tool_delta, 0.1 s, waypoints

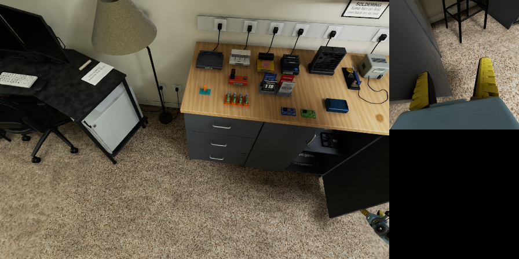R 1109 1458 271, 30 61 73, 94 -4 -35, 92. Base. Camera 1843, -2 85 53, 100 2 0

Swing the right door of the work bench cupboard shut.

R506412503502500500501 B500500500
